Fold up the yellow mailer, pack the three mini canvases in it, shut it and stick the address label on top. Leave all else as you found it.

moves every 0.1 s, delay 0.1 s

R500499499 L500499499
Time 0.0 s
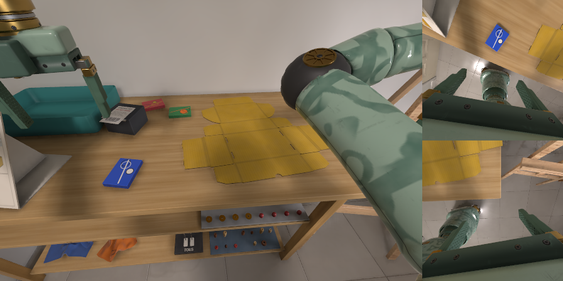C541 R614560312500600500596500527110e545526311 L445542307500600500596500527110e401503252 E485541

R500497499 L500497499
R500493499e501495498 L500492499e503489496
R501487498501500500500e502490495 L501486498e505480493
R501481497e502485493 L502480497501500500500e506475492
R501477498e502480492 L501476497e507473492
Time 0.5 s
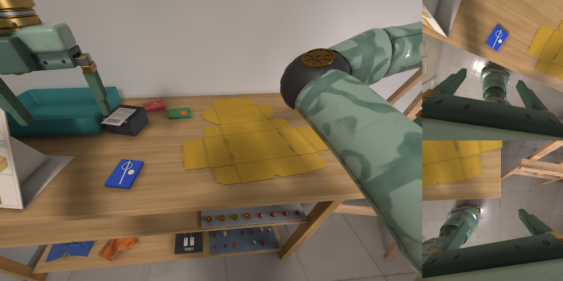C541 R613560315500600501596500527110e545527312 L445542309500600500596500527110e402501252 E485541

R500473500e502476491 L500473499e509472492
R500474500e502477492 L499473500e508474493
R500477499e502480492 L500476499e507477495
R500479499e501481492 L500479499e506478495
R500479499e501481493 L500480499e506478495
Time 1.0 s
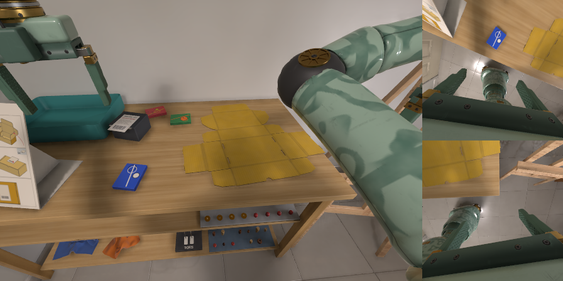C541 R612558320500600501596500527110e544527313 L443540315500600500596500527110e405499254 E485541

R500480500e502482493 L500480500e505480496
R500480500e502482493 L501480500e505480497
R500477499e502480493 L500477500e506478496
R500477499e502480493 L500478499e506479496
R500481500e502482494 L500481499e505481497
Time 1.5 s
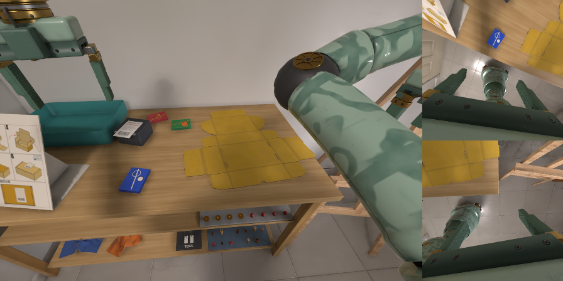C541 R610558325500600501596500527110e544528314 L442540320500600500596500527110e407499257 E485541

R500482500e501483494 L500482500e504482497
R500481500e502483494 L500481500e505481498
R500479500e502481494 L500479500e505480498
R500478500e502480494 L500479500e505480498
R500480500e502482495 L500481500e505481498
